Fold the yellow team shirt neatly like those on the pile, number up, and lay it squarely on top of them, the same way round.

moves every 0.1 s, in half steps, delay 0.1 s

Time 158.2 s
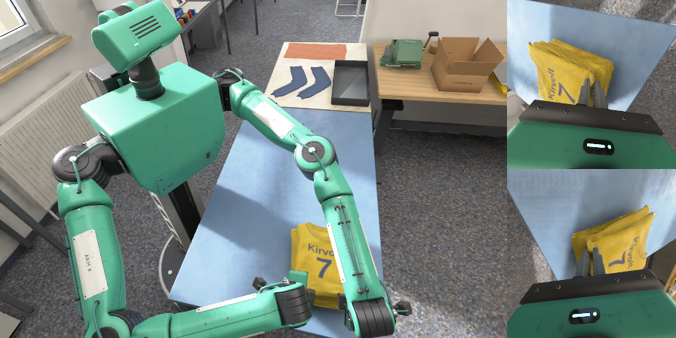C547 R517707325516586548518450585007e417660286 L549708320505586550482550415008e530632380

R498506499 L498506499
hold
R498502499 L498502504
hold
hold
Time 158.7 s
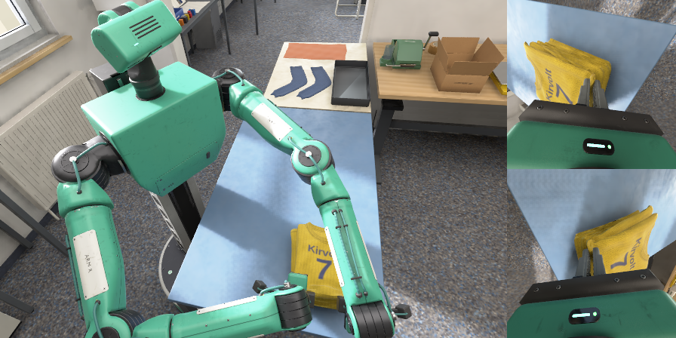C547 R517709324515586548518450585007e416660286 L549710319505586550482550415008e528634379

hold
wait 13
R500498500500502500509 L499498502498500499508
R500496500499502502517 L497496501498502499516
R497496496 L496494498496502500500
R498494495496500500503 L496494495496500500503
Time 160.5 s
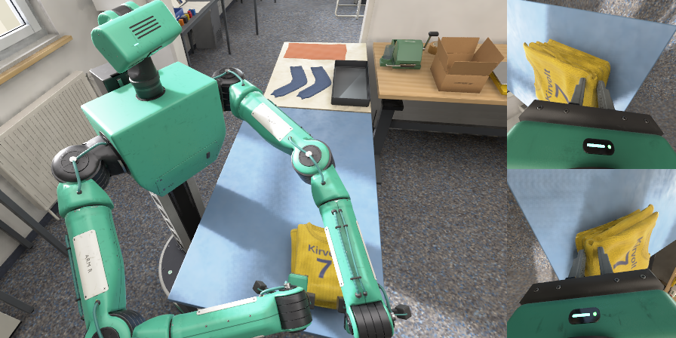C547 R517709323515587548519450585024e416660286 L549710318506587549482549415024e529633379

R498494490493500501500 L496494494495500502500
R497494489492500503500 L496494491492500503500
R495496488492500503500 L497494489490500502500
R496496487490500502500 L493494487490500502500
R495496484488500501500 L494494486488500501500
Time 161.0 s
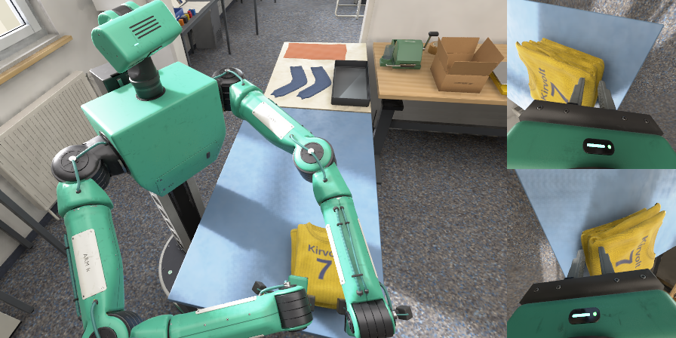C547 R517708320514590542519456588027e417658285 L549709315504590543481543412027e529632380

R496494482487500503500 L495494484487500503500
R496494482487500504500 L496494487487500504500e501492498
R495490484487500504503 L496490487485500503503e508488502
R496482487486500502500 L497482487486500502500
R497476489486500502509 L495476488487500503507
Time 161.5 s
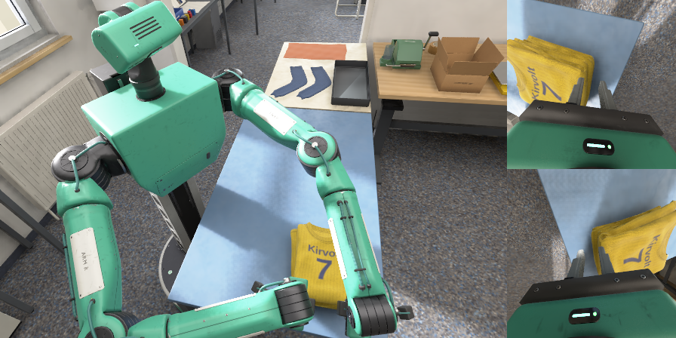C547 R515706314512595529520469593030e417653283 L547707310502595531480531407030e533628382

R497470492487500504500 L496470495487500503500
R498464495487500504508 L496464498485500503508
R498460499487500503500 L498456499485500503500
R499456502487500503508 L499454502487500503508
R500456504487500503500 L498456504489500503500
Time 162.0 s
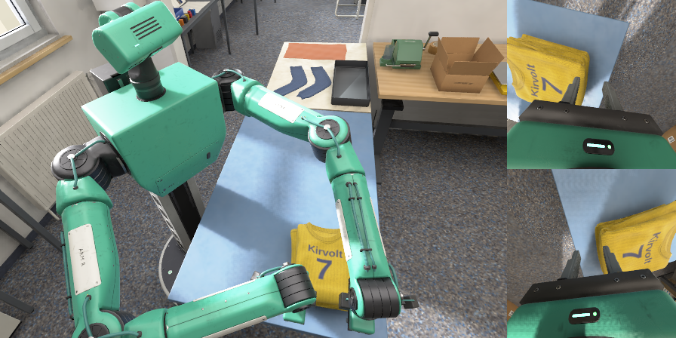C547 R515697313509598519521480596052e419647282 L547698308500598520479519404052e539622387

R500460504490500502504 L499462506489500503504e518476518
R499468502493500501500 L500468504
R499478502495498502500 L499476502496500500500
R499488502 L497488501497500501500
hold
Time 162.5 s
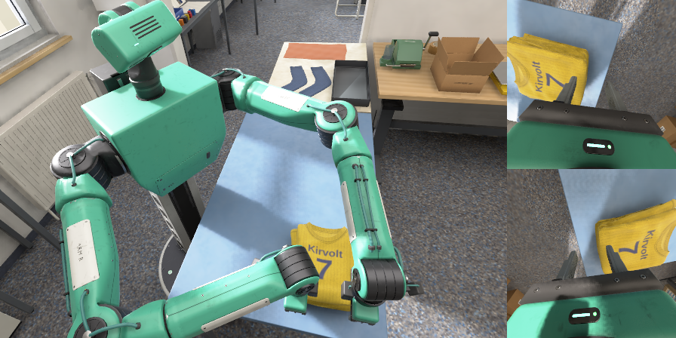C547 R515689313507599511521488597056e422640282 L547690308498599513479512403056e544615393

hold
hold
R492490503500502500504 L495488504498500499504
R486480502497500501512 L492478507498500499512
R481470502 L490468511497500501500
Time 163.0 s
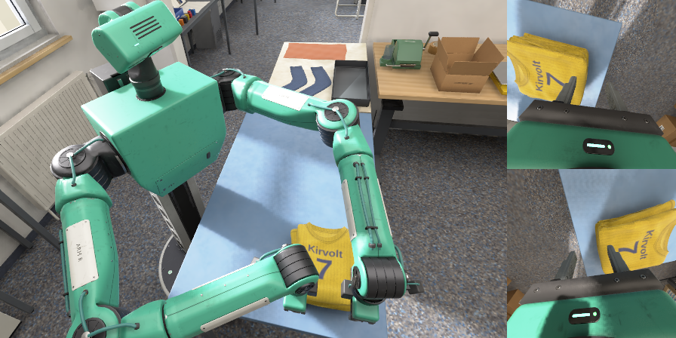C547 R514687313507599510521488597068e421639281 L546688309498599512479511403068e545613394

R478464504496500503510 L485462512496500500510
R471460503495500502500 L484456514496500500500
R465456502495500502511 L482454518495500502511e511472519
R459460501494500504500 L479456519493500501500
R458464503494500504505 L477460522496500500504
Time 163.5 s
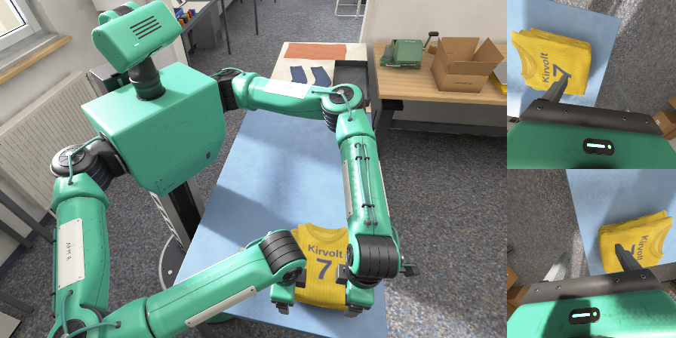C547 R505677313505600506521493597089e416633278 L542677313498600507479506402089e549605401

R458468503496504503500 L477464522496504500500
R458470503498508504504 L479468523496506500504
R454474501498508504500 L477472527498508499500
R452476502498508504504 L477472528498510499505e506478519
R449476503498510504500 L476472530496510500500
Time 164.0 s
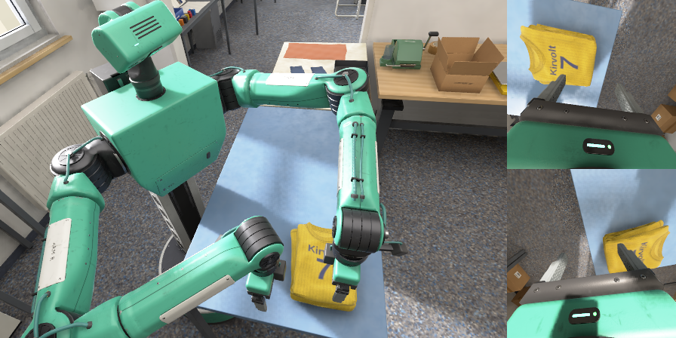C547 R493669314503600503527496596102e408629275 L536668319499600504473503404102e552599408

R446478504498510504504 L475476532496510500504
R446480504498508504500 L476480535498508499500
R445482503498508504500 L476482535498508499500
R450488501498508504500 L477486531498508499500
R458492503499506502504 L482488527498506499504
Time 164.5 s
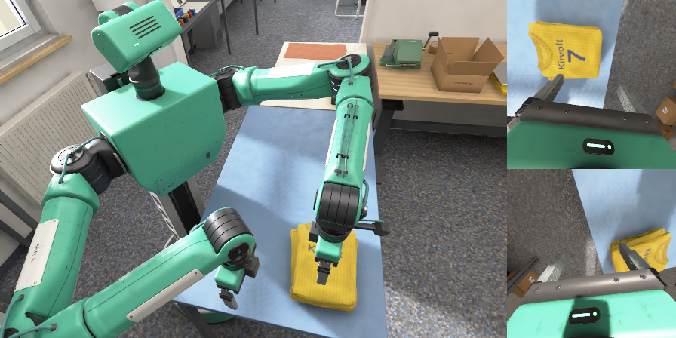C547 R479665314501600501536499593106e397627273 L530663328500600501465501406106e555595416

R470494502499504502500 L486492522499504502500
R479496501499504502500 L490496515499504502500e501494507
R490498502 L494498508e498496499
hold
hold
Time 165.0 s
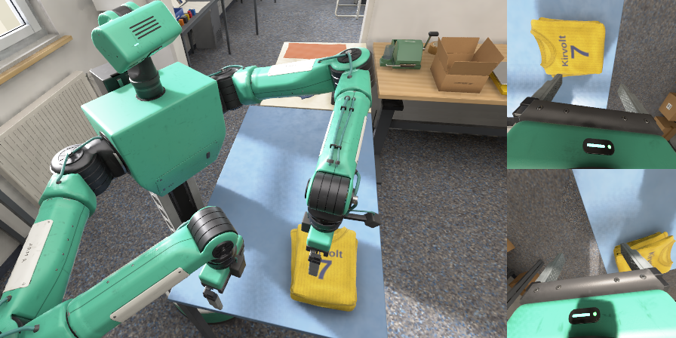C547 R474664314500600500538500592110e393626272 L527662331500600500463500407110e556594419

hold
hold
R498498504
hold
hold
